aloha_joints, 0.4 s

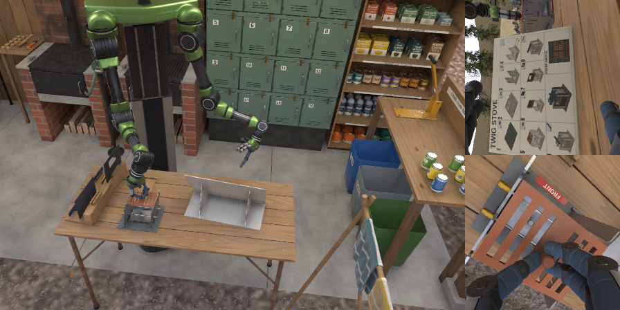R joints -10 16 78 -33 -89 -98, 569 -180 171, -4 11 -99, -29 95 12, 1, tips 0 -8 145, 12 11 146, -12 9 146. L joints 59 11 64 32 -92 -119, 413 420 159, 53 -81 -24, -14 20 -97, 126, tips 0 75 145, 12 -74 147, -12 -74 147. Torso joints 827. Base. Camera 1963 -233 1565, -72 28 -64, 33 94 4
[1.024, 0.189, 1.121, 0.557, -1.610, -2.083, 1.00, 0.000, 0.075, 0.145, 0.012, -0.074, 0.147, -0.012, -0.074, 0.147, -0.171, 0.271, 1.365, -0.576, -1.557, -1.717, 0.01, 0.000, -0.008, 0.145, 0.012, 0.011, 0.146, -0.012, 0.009, 0.146, 0.827, 0.000, 0.000, 0.000]

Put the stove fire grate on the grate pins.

[1.025, 0.189, 1.121, 0.557, -1.609, -2.084, 1.00, 0.000, 0.075, 0.145, 0.012, -0.074, 0.147, -0.012, -0.074, 0.147, -0.154, 0.281, 1.198, -0.577, -1.422, -1.636, 0.00, 0.000, 0.001, 0.141, 0.012, 0.002, 0.143, -0.012, 0.001, 0.143, 0.827, 0.000, 0.000, 0.000]
